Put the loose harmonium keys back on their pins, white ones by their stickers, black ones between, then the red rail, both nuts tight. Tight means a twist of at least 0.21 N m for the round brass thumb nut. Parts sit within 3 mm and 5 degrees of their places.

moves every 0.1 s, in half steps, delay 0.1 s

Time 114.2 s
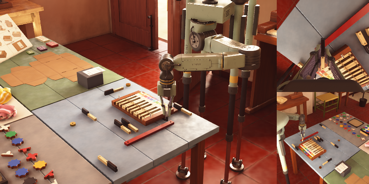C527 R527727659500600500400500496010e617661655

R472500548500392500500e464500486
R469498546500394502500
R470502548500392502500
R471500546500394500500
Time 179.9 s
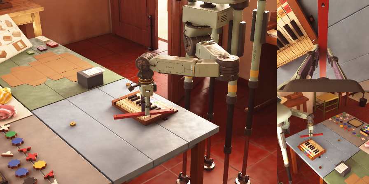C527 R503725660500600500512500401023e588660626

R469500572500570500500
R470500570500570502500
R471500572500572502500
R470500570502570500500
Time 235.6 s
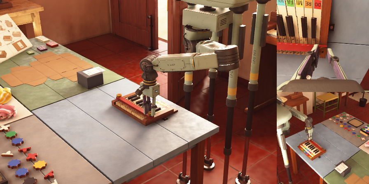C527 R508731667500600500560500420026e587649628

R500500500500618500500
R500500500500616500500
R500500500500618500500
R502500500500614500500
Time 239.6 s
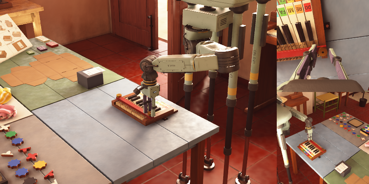C527 R508731667500600501558500419037e588651627

R500500500500382498500
R500500500500386498500
R500500500500384500500
R500500500500386500500
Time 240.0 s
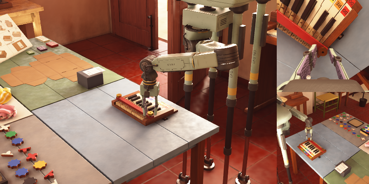C527 R508731667500600500599500488037e587648628

R500500500500404500500e500494502
R500500500500428500463
R500500500500460500500
hold
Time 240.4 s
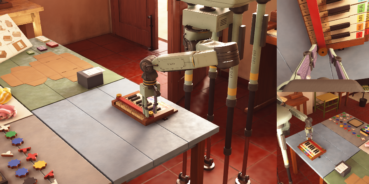C527 R508731667500600500588500548034e587646628

hold
hold
hold
hold
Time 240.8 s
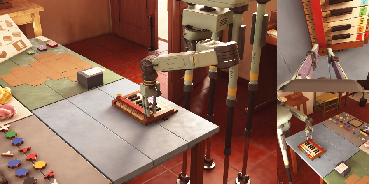C527 R508731667500600500586500550026e587646629

R500500500500526500500
R500500500500554500500
R500500500500582500500
R500500500500604500500
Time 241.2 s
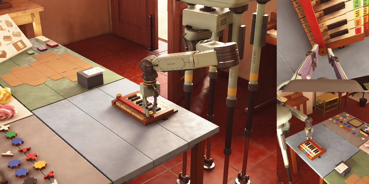C527 R508731667500600500596500527026e587647628

R500500500500614500500
R500500500500618500500
R500500500500616500500
R500500500500616500500e503518496
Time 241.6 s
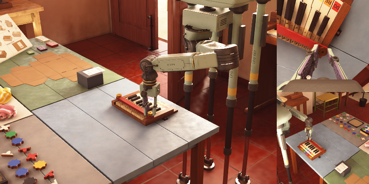C527 R508731667500600500586500449026e587649628

R500500500500616500500
R500500500500618500500
R500500500500618500500
R500500500500618500500
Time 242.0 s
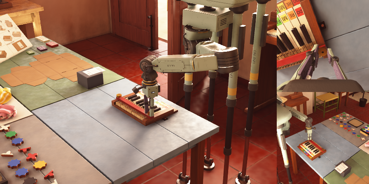C527 R508731667500600500521500402026e587651627

R500500500500616500500
R500500500500616500500
R500500500500618500500
R500500500500614500500e504516498
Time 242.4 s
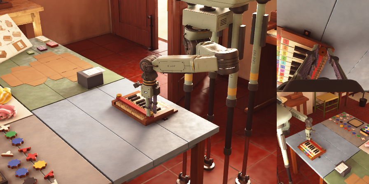C527 R508731667500600499442500419026e587653627

R500500500500616500500
R502500500500616500500
R502500500500616500500
R502500500500616500500
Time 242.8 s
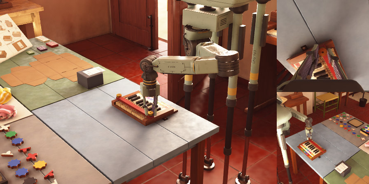C527 R508731667500600500401500487026e588655627

R502500500500618500500
R502500500500616500500
R502500500500616500500
R502500500500618500500
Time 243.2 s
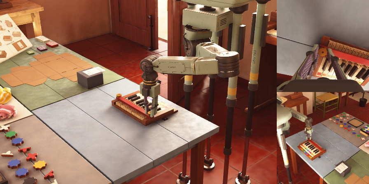C527 R508732667500600500424500565026e588656627

R500500500500616500500e504514498
R500500500500614500500
R500500500500594500500
R500500498500568500511
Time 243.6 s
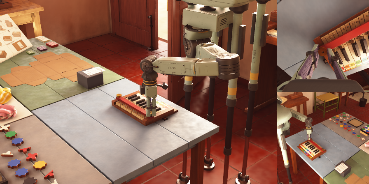C527 R508732667500600500495500600026e588658626

R500500498500516500500
R500500500500464500500
R500500500500420500500
R500500500500396500500
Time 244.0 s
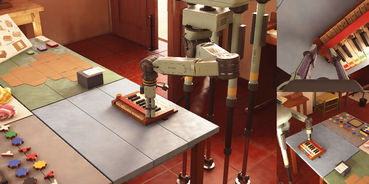C527 R508732667500600500503500600037e589658626

R500500500500384500500
R500500500500384500500
R500500500500382500500
R500500500500386500500e498500500
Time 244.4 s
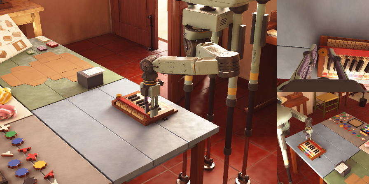C527 R508732667500600500424500565037e588656627

R500500500500386500500
R500500500500384500500
R502500500500384500500
R500500502500382500500
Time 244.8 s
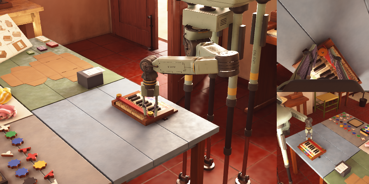C527 R508732667500600499401500488037e588655627

R500500500500384500500
R500500500500384500500
R500500500500384500500
R500500500500384500500
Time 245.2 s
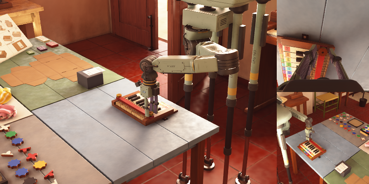C527 R508732667500600500442500419037e587653627

R500500500500384500500e502500500
R500500500500382500500
R500500500500382500500
R500500500500384500500
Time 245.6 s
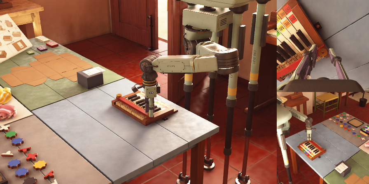C527 R508732667501600500520500402037e587653627

R500500500500382500500
R500500500500382500500
R500500500500384500500
R500500500500384500500
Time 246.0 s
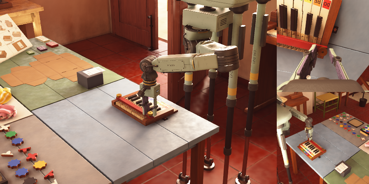C527 R508732667500600500580500440037e587650628

R500500500500386500500e500494502
R500500500500386500500
R500500500500404500500
R500500500500426500463
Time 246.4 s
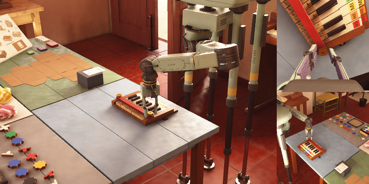C527 R508732667500600500596500527037e587648628

R500500500500460500500
hold
hold
hold
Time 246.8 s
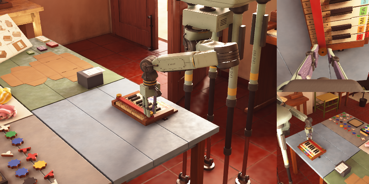C527 R509732667500600500587500550027e587647628

hold
hold
R500500500500526500500
R500500500500554500500
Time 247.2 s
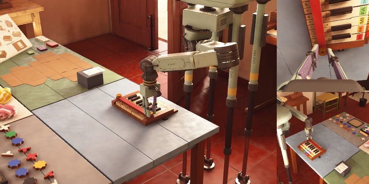C527 R509732667500600500588500548026e587647628

R500500500500582500500
R500500500500604500500
R500500500500614500500
R500500500500616500500e501518496
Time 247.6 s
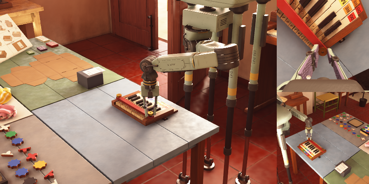C527 R508732667500600500599500488026e587648628

R500500500500616500500
R500500502500618500500
R500500502500620500500
R500500502500618500500
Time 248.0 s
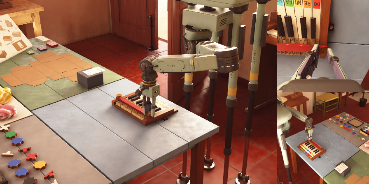C527 R508732667500600500567500426026e587651627

R500500502500616500500
R500500500500616500500
R502500500500616500500
R502500500500618500500e502514500
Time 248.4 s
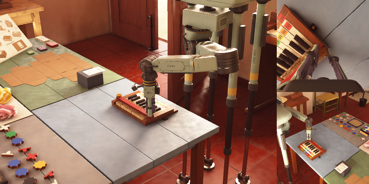C527 R508732667500600500480500402026e587652627

R502500500500618500500
R502500500500616500500
R502500500500618500500
R502500500500616500500
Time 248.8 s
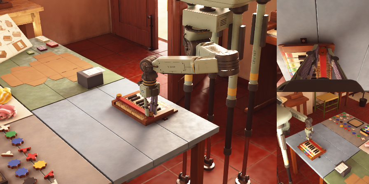C527 R508732667500600500419500441026e588655627

R502500500500618500500
R502500500500616500500
R502500500500616500500
R502500498500618500500
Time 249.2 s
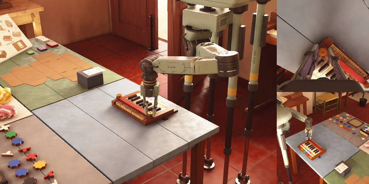C527 R508732667500600500404500529026e588656627

R502500498500618500500
R500500498500616500500
R500500498500616500500
R500500498500614500500
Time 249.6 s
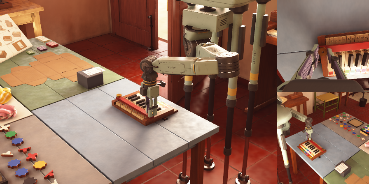C527 R508732667500600500457500590026e588657627

R500500498500596500500
R500500498500568500511
R500500498500516500500
R500500498500464500500e500504500
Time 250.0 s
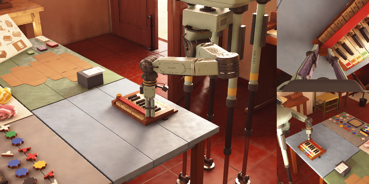C527 R508732667500600500515500599027e588657627

R500500500500420500500
R500500502500396500500
R500500502500386500500
R500500500500386500500
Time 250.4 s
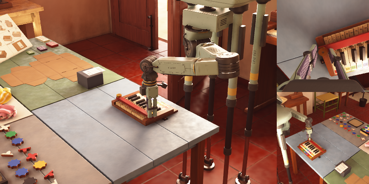C527 R508732667500600500457500591037e588657627

R500500500500384500500e500500500
R500500500500382500500
R500500500500384500500
R500500500500384500500
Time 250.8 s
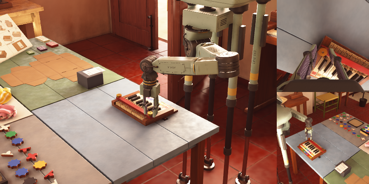C527 R508732667500600500405500530037e588656627

R500500500500384500500
R500500500500384500500
R500500500500386500500e498498500
R500500500500384500500
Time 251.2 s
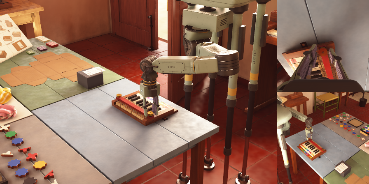C527 R508732667500600500414500450037e588654627

R500500500500384500500
R500500500500382500500
R500498500500384500500
R500498500500382500500
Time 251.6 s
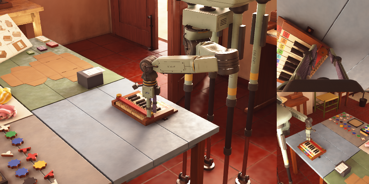C527 R508732667500600500478500402037e587653627

R500500500500382500500
R500500500500384500500e498496502
R500500500500386500500
R500500500500384500500
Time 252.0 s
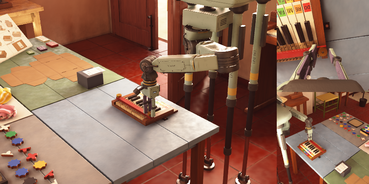C527 R508732667500600500558500418037e587651627

R500500500500384500500
R500500500500384500500
R500500500500382500500
R500500500500388500500e500496500
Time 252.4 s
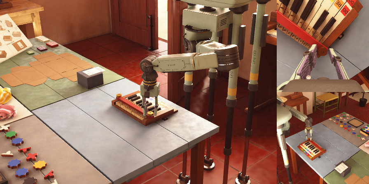C527 R508732667500600500599500488037e587649628

R500500500500406500500
R500500500500426500463
R500500500500458500500
hold
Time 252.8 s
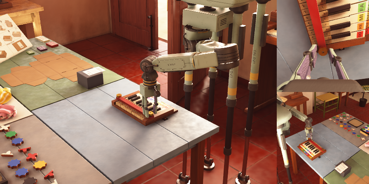C527 R508732667500600500588500548036e587648628

hold
hold
hold
hold
